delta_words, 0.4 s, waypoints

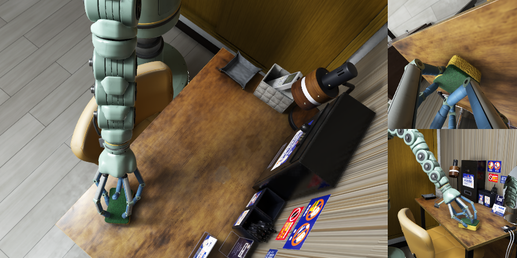R -122 836 85, -4 78 -62, 94 -19 -29, 51, tips 0 -28 193, -37 12 116, 18 25 193, -22 30 191, -35 -11 191. Camera 862, 10 93 36, 99 -11 0

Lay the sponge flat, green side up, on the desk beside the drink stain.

R near 1 tipaway 0 close 2t500496499i500500501m500501499r496505500l495498500
